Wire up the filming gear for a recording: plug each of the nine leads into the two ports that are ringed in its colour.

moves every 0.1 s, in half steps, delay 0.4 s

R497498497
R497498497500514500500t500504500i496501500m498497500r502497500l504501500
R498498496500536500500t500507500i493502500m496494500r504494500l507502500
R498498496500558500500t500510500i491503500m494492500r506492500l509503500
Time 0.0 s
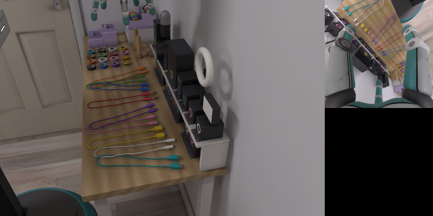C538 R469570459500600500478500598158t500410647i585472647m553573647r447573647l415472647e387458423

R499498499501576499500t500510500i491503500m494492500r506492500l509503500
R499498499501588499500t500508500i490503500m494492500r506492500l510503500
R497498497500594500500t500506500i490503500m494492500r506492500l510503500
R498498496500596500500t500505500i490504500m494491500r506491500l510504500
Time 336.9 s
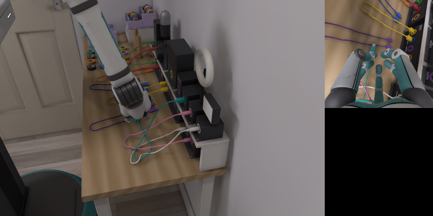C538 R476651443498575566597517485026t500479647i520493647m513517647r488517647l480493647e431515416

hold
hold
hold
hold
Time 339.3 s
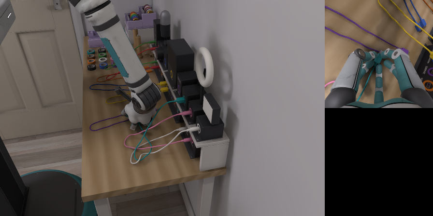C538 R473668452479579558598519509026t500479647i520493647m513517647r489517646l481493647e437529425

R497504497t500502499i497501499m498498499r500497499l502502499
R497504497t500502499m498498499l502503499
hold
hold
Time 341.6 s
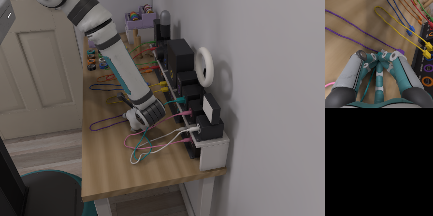C538 R474666450475566571596523513010t500486644i512496643m508510644r494512644l489495644e437539419

R497496500i498501500r501496498
R497492500
R499488499
R499480499t500502499m498498499
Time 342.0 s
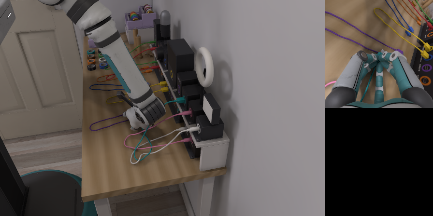C538 R474666450475566571596523513010t500487645i511496643m507510644r494512644l489495644e437538419

R499478501
R499486501
Rr501495498
hold
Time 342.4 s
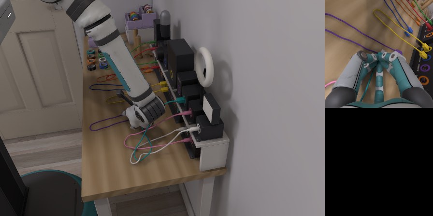C538 R473663450475566571596523513010t500487645i511496644m507510644r494512644l489495644e437536419

hold
Rl503503498
hold
hold
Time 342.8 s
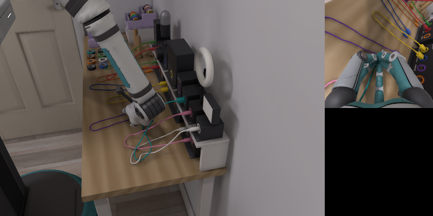C538 R473662451475566571596523513010t500487645i511496644m507510644r494512645l489495644e437534420

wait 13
R503496497500514500500
R508492494500528500500
R508490494499532501500
R510490495497532500500
R511492497499534499500
R511492497500534500500
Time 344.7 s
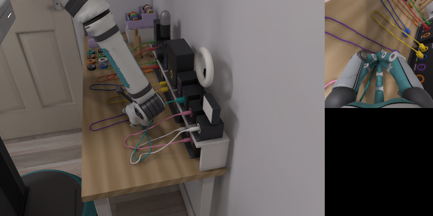C538 R474662450478566572597523509010t500487645i511496644m507510644r494512645l489495644e436534419

R510490498499532501500
R510490498499532501500
R511492499500532500500
R511492499499532499500
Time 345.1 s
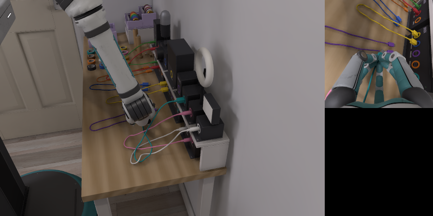C538 R478660449499566575595524481010t500487645i511496644m507510644r494512645l489495644e435527416

R510492501497532500500
R510492504499532501500
R511492502500534500500
R510492504499534499500
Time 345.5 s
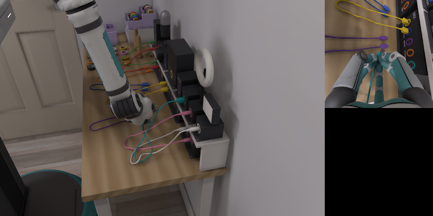C538 R481659449514567573589524461010t500487645i511496644m507510644r494512645l489495644e434523415

R512492505497532500500
R510492507499532501500
R512494508500532500500
R512494508499532499500
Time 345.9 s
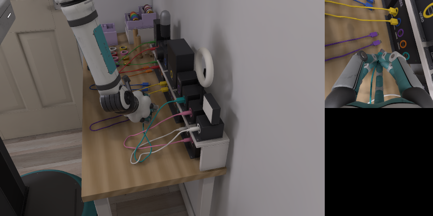C538 R484657449534568565574524437010t500487645i511496644m507510644r494512645l489495644e433517418

R512494508499532499500
R510494507500534500500
R512496508499534501500
R513496506497532500500
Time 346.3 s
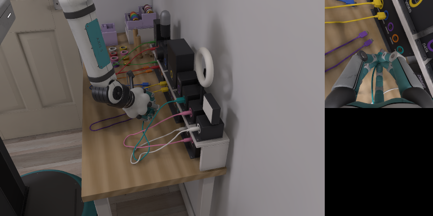C538 R488656450548569554556524421010t500487645i511496644m507510644r494512645l489495644e433514423

R513498506497532500500
R512498508500534500500
R513498509500534500500
R513498506497532500500
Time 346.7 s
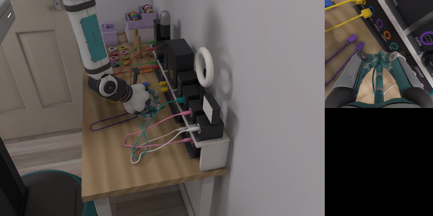C538 R491655452560570540534523409010t500487645i511496644m507510644r494512645l489495644e434512430

R513498506497522500500
R513498506500510500500
R513500504500504500500
R513500504
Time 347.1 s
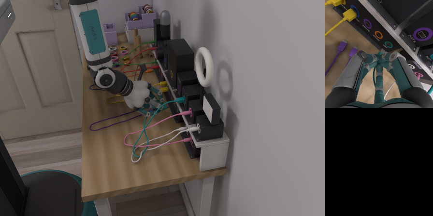C538 R494655453567570524510523403010t500487645i511496644m507510644r494512645l489495644e434511440

hold
hold
hold
hold
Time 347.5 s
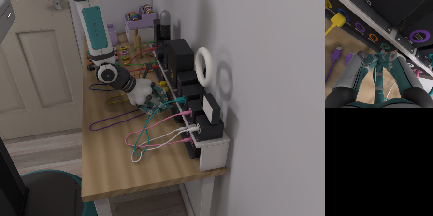C538 R497656454569571518503522402010t500487645i511496644m507510644r494512645l489495644e435512443

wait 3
R500500497
hold
R499498499
hold
hold
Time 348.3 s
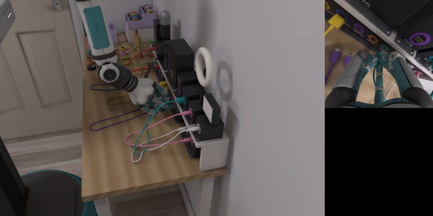C538 R498656454569570518503522402010t500487645i511496644m507510644r494512645l489495644e435512443

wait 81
R503498500500502503500
R508498500500504503500
R508498500
R506502500499502501500
R504502498
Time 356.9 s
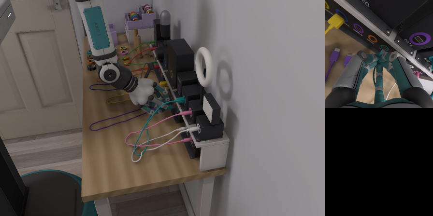C538 R498656454568571517502522402010t500487645i511496644m507510644r494512645l489495644e435512443

R503502497
R503502497
R503502497
R503500500
